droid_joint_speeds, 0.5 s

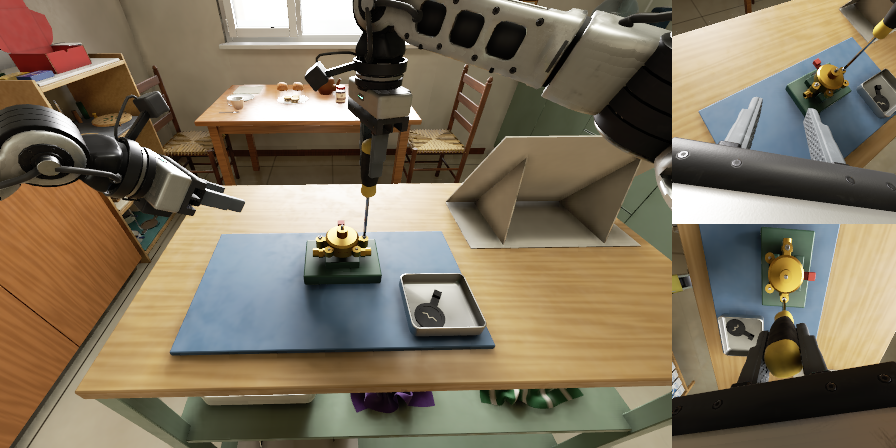R joints 103 21 -88 69 -81 100 -53, 526 -106 260, 0 0 -100, 98 21 0, 29. L joints 89 60 -86 115 -97 46 11, 503 133 226, 50 -55 -67, -73 -68 0, 48. Torso joints 456. Base. Head -6 40. Camera 124 -8 478, 76 -8 -65, -10 -100 0

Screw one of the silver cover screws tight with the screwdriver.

[0.05, 0.00, -0.08, 0.00, 0.06, -0.04, 2.07, 0.83, 0.00, 0.00, 0.00, 0.00, 0.00, 0.00, 0.00, 0.56, -0.001, 0.000, 0.000, 0.000, 0.00, 0.00]
